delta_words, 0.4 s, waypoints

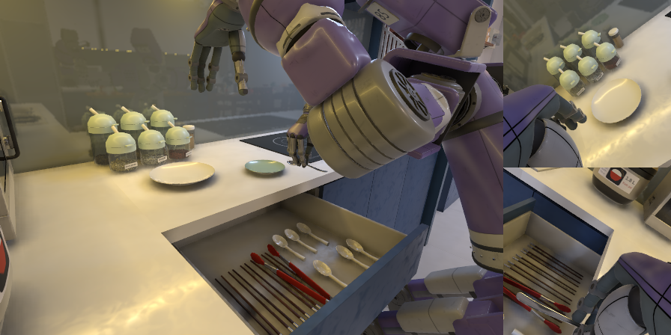R 154 238 747, 5 100 -5, -76 0 -65, 2, tips 15 37 125, 24 54 126, 6 55 126, -10 41 62. L -52 24 524, 0 100 0, 64 0 -77, 96, tips 15 12 123, 21 -106 124, 4 -106 125, -13 -107 122. Camera 514, 1 33 94, 100 -2 0

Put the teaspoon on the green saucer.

R left 89 down 3 away 120 tipnear 1 cw 3 tipright 1 close 2t501505499i499498499m500498500r500500500 L right 0
